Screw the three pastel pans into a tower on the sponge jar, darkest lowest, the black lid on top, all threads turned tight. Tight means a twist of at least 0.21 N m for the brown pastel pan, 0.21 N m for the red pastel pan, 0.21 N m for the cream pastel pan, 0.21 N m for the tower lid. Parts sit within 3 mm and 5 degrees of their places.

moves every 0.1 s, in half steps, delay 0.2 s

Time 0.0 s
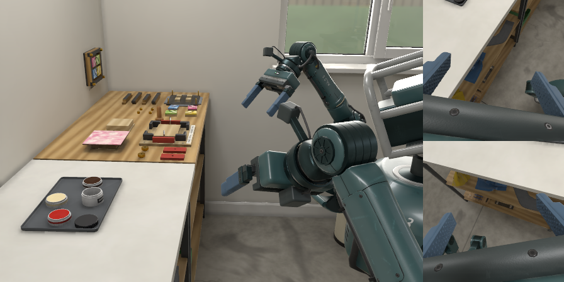C521 R530585529437566459450506586110e610608562 L521583405460564566592524532110e569601324

hold
R500496500 L500496500
R500488500e500488500 L500488500e500488500
R500476500e500474500 L500474500e500474500
R500464500e500464500 L500464500e500462500
R500454500e498456500 L500454500e500456502
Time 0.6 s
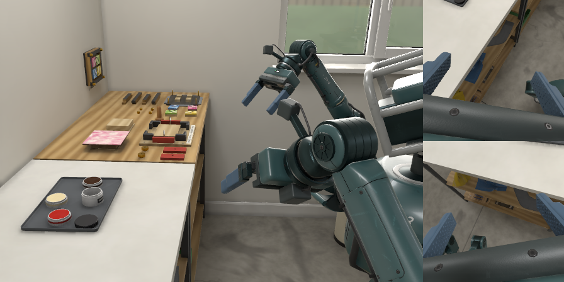C521 R530582529437566459450506586110e610605562 L521580405460564566592524532110e569599324

R500454500e496456500 L500454500e498458504
R500462500e498462500 L500462500e498464502
R500464500e500464500 L500464500e500464500
R500464500e500464500 L500464500e500464498
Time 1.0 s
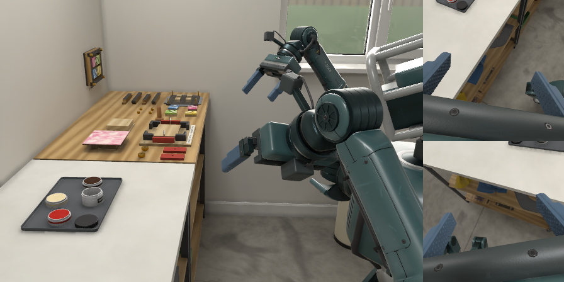C521 R530571529437566459450506586110e610596563 L521569405460564566592524532110e569590325

R500460500e500460500 L500460500e500460500
R500460500e500460500 L500460500e500460500
R500464500e500464500 L500464500e500462498
R500460500e500460500 L500460500e500460500
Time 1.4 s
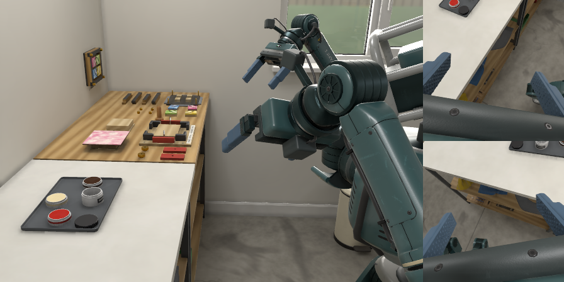C521 R530563529437566459450506586110e610587563 L521561405460564566592524532110e569581325

R500460500e500460500 L500460500e500460500
R500462500e502462500 L500462500e500462500
R500462500e500460500 L500462500e500462500
R500460500e500460500 L500460500e500460500
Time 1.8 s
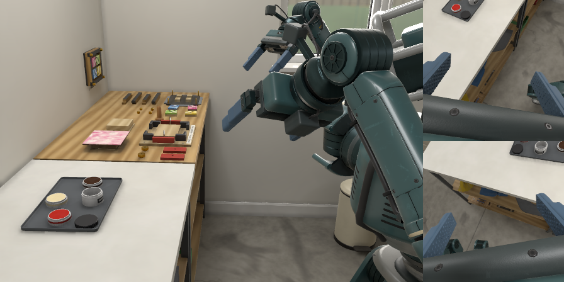C521 R530555529437566459450506586110e610579563 L521553405460564566592524532110e569572325

R500460500e500460500 L500460500e500460500
R500460500e500460500 L500462500e500460500
R500466500e502466500 L500468500e502464498
R500476500e504474498 L500476500e502472496
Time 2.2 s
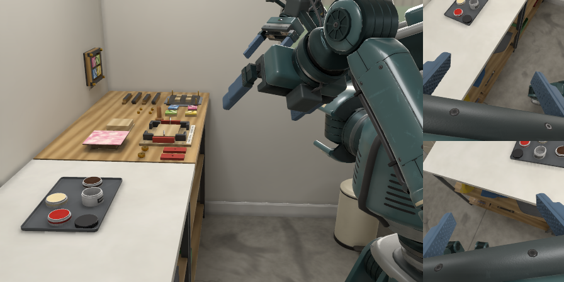C521 R530545529437566459450506586110e610570563 L521544405460564566592524532110e569564325

Le500486498
hold
R500500500
hold
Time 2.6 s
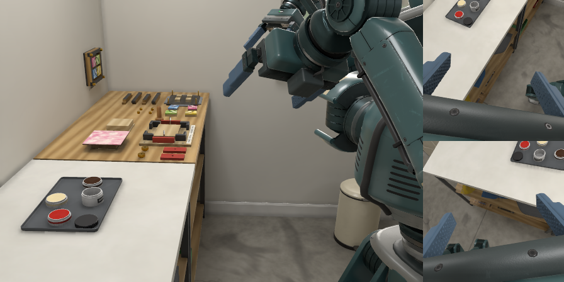C521 R530544529437566459450506586110e610566562 L521542405460564566592524532110e569560324

hold
hold
L500498500 B502498496
B506495488
B511491478
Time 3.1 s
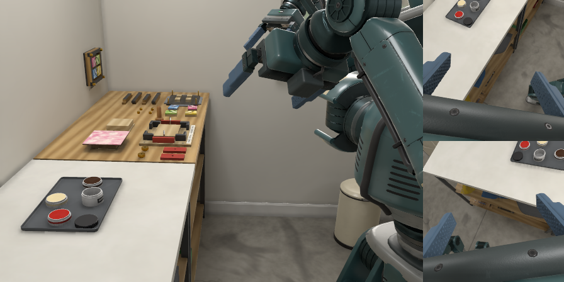C521 R531543530437566459450506586110e611566563 L521541405460564566592524532110e568560324

B516486468
B521482458
B525478449
B528475442
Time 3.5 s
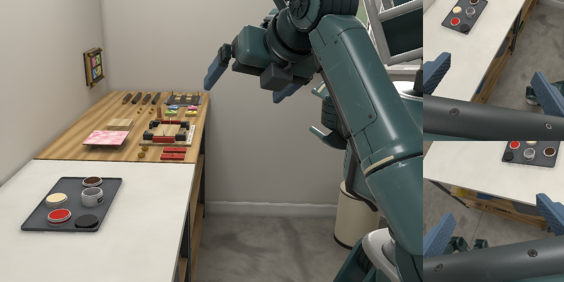C521 R531543542433566466460506592110e614566565 L508541420468564570595524522110e550560332

B531471435
B533469430
B535467426
B536465422
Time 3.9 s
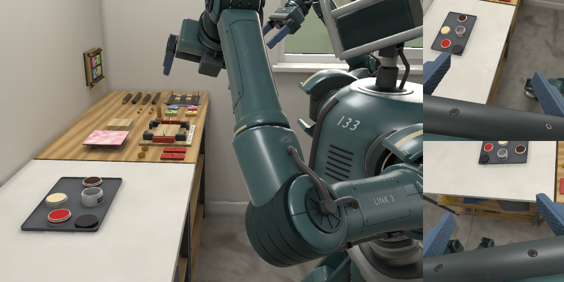C521 R535543562428566478477506597110e622566571 L491541445480564574597524505110e514560354

B537464420
B538464420
B538465421
B536466423
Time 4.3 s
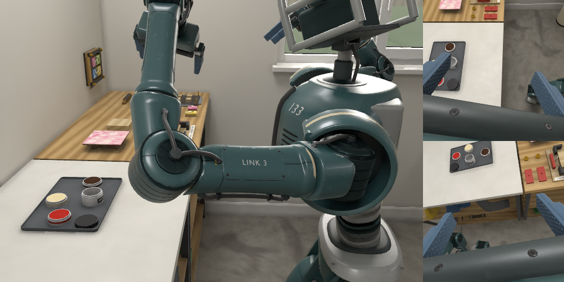C521 R547543587425566496500506600110e633566575 L476541484499564577595524481110e477560390

B534467426
B532469431
B530472437
B527476444
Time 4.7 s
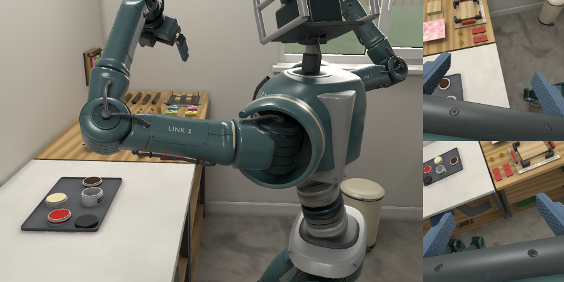C521 R565543610426566515525506597110e644566576 L471541528518564575588524458110e450560431

B523479452
B519483460
B515487470
B510492479
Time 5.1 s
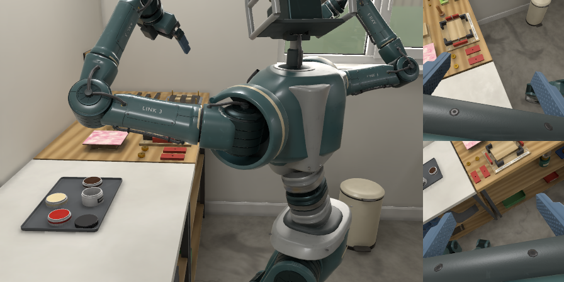C521 R577543620429566525538506592110e651566576 L472541552528564571581524447110e438560462

B505496490
hold
hold
hold
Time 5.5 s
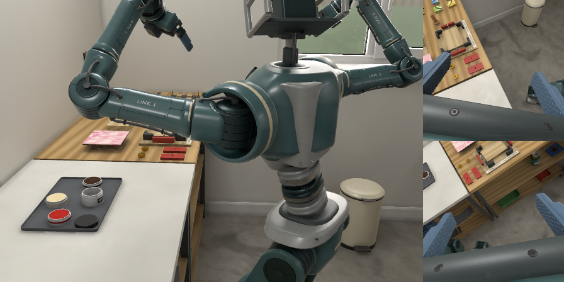C521 R580543622430566527541506591110e653566576 L473541557530564571580524444110e435560470

hold
L498504500498496498500
L484520498491480493500
L466540496479460486496
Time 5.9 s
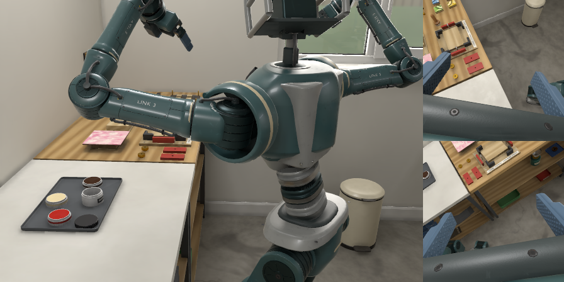C521 R579543621430566527541506591110e653566576 L473542556530564571580523445110e435560470

L449560493472438479500
L435578491468420478495
L419596487470408483500
L409608484473402489496
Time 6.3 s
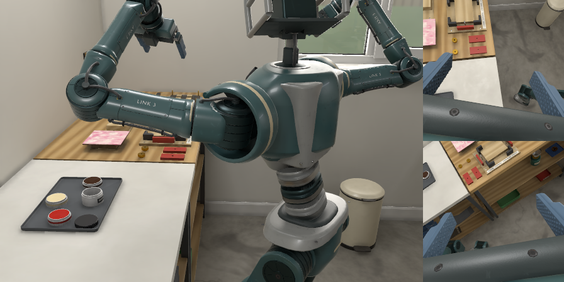C521 R579543621430566527541506591110e653566576 L462554555509574566598504482101e435559464

L407610484483400492500
L409606484491400493496
L413604485501404490500
L417604485507408487496
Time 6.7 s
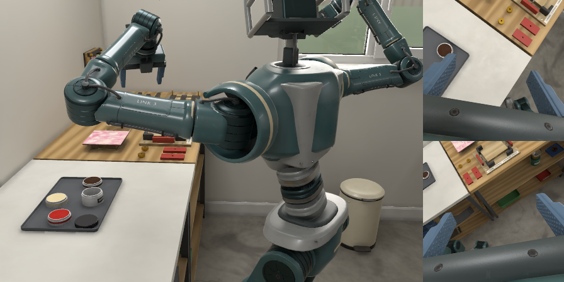C521 R579543621430566527541506591110e653566576 L440580551469584545579497561093e435561461

L421604486509414475500
L427606490510420463496
L430608493511424457500
L432610495507424454496
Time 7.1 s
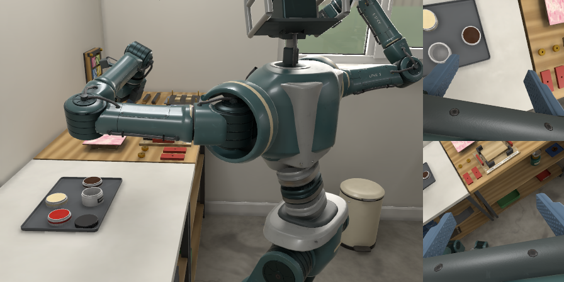C521 R579543621430566527541506591110e653566576 L425601549463588530533482593085e434572461

L436610499497420453500
L443606504487418452497
L451598511485418456500
L460584514485420466500
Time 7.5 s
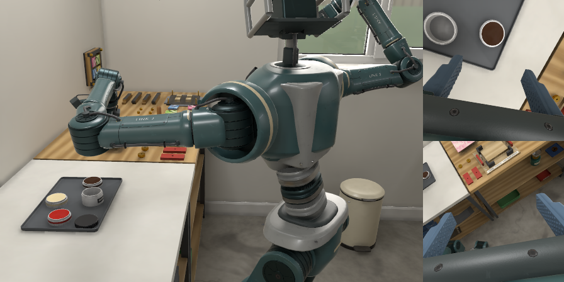C521 R579543621430566527541506591110e653566576 L410627549488599509460487591078e435582470

L472562515490434481500
L482540514495452491500
L491518509498474498500
hold
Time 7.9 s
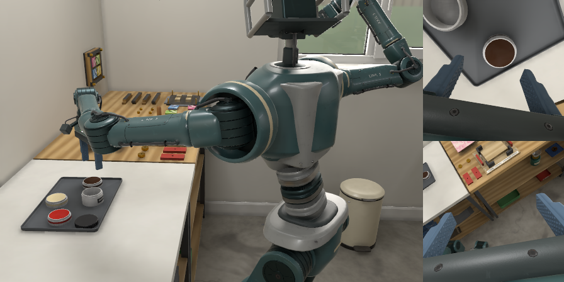C521 R579543622430566527541506591110e653566576 L404639551500600500425500566078e438587485

hold
hold
hold
hold
L495514506
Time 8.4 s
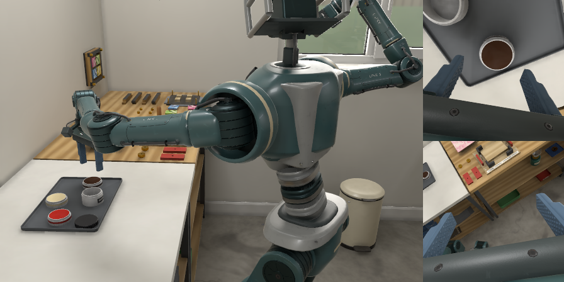C521 R579543621430566527541506591110e653566576 L404640552500600500423500564078e438587485

L493530511
L495546508
L498552502
L500550500
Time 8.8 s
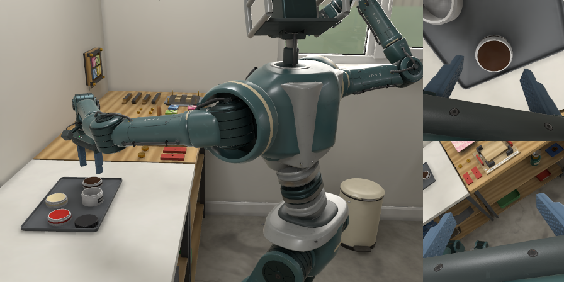C521 R579543622430566527541506591110e653566576 L403647553500600500423500564078e440589488

L500544500
L500532500
L500520500
L502510500
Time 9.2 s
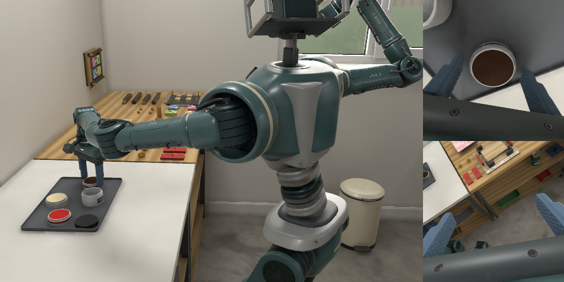C521 R579543622430566527541506591110e653566576 L403655553500600500423500564078e441593489

hold
hold
L498500500500500500476
hold
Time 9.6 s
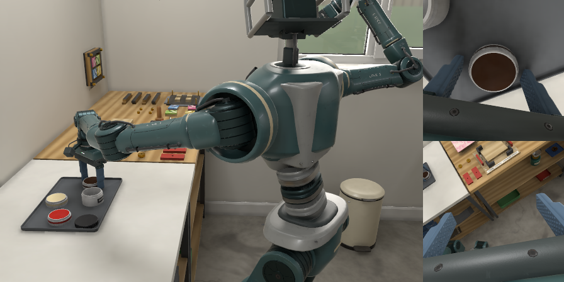C521 R579543621430566527541506591110e653566576 L403656553500600500423500564078e441593489

hold
hold
hold
hold
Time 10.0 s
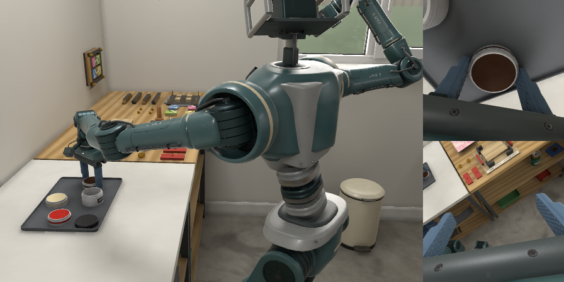C521 R579543621430566527541506591110e653566576 L403656553500600500423500564062e441593490

hold
L500500500500500500490
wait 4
L502484500
L502468498500496500500
L503454488500482500500
L507450477500468500500
L512452459500458500500
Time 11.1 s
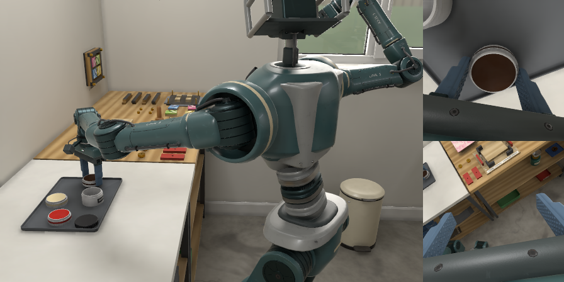C521 R579543622430566527541506591110e653566576 L403652553500600500421500562062e440591487

L520462444500450500500
L525478432500446498500e485496418
L526490430500448498500
L518498444500456500500
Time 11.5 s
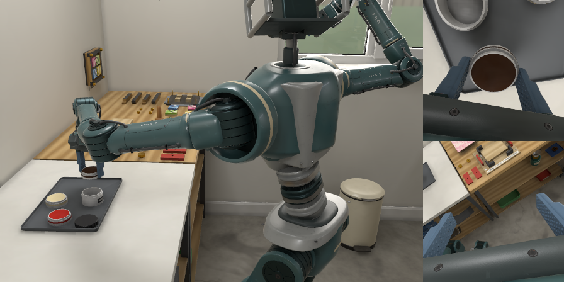C521 R579543621430566527541506591110e653566576 L407642541500600500404499527062e436589472

L514502461500466500500
L508502481498480498500
hold
hold
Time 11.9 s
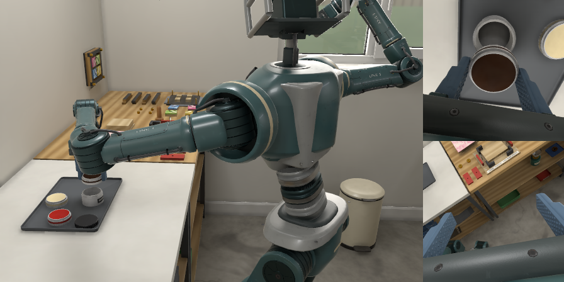C521 R579543621430566527541506591110e653566576 L410642532500600500400499503062e436590462

L500510484
L499520468
L499524472
L500520484
